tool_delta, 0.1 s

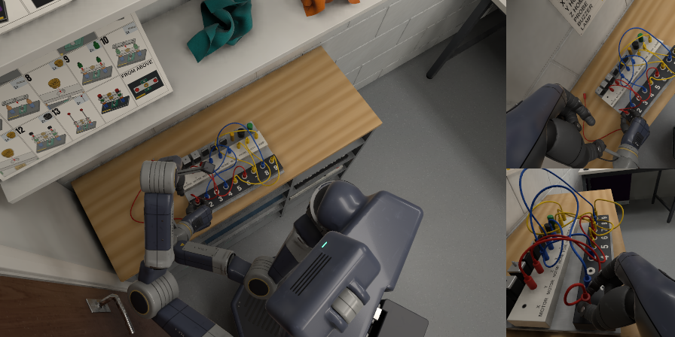R -183 1377 346, -20 74 64, 95 -1 30, 1, tips 17 36 124, 16 59 125, 7 45 63, -10 43 56, -22 42 51. L -184 1042 306, 6 95 -29, 20 -30 -93, 12, tips 15 -28 124, 15 -66 125, 6 -43 74, -10 -40 66, -21 -39 60. Base. Camera 1444, 1 95 32, 100 -1 0

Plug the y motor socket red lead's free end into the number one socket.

R497500504500500500499t499521491i503479491m500500500r500499500l500500500 L500499500500500500499t500500500i500500500m500499500r500500500l500500500 B500500500
